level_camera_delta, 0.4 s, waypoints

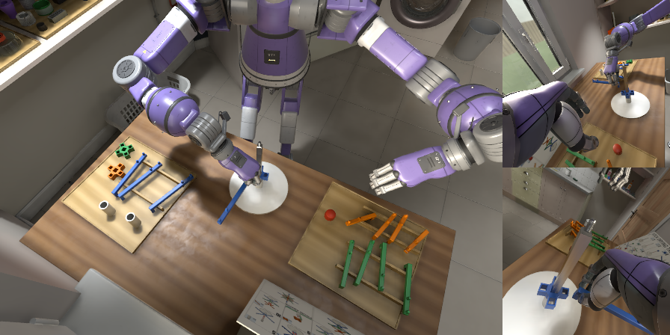R -13 761 421, 8 99 7, 85 -3 -53, 7, tips 15 35 124, 23 56 125, 6 57 125, -10 43 56. L 311 598 330, -18 97 19, 94 11 33, 45, tips 15 -17 124, 21 -77 125, 4 -77 125, -12 -78 122. Base. Camera 918, -1 86 51, 100 1 0

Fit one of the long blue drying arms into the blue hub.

R523508511500467499493t503521492i498488495m500490495r500500500 L500500500500500500501t500500500i500500500m500500500r500500500 B500500500
